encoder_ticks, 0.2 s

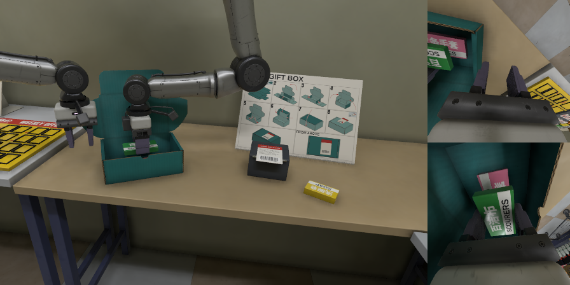R joints 1 22 -94 108 0 -86 -11, 24 -22 79, 0 0 -100, -97 -25 0, 55. L joints -39 33 -57 123 -17 -77 80, -33 130 122, 0 0 -100, -25 97 0, 37. Torso joints 605. Base. Camera -771 -123 457, 90 -14 -42, -13 -99 5
2059,2296,983,3278,2045,1065,1924,55,1605,2421,1401,3452,1849,1169,2954,37,605,0,0,2048

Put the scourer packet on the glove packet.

2056,2285,986,3204,2045,1133,1923,49,1605,2422,1401,3452,1850,1170,2954,37,605,0,0,2048
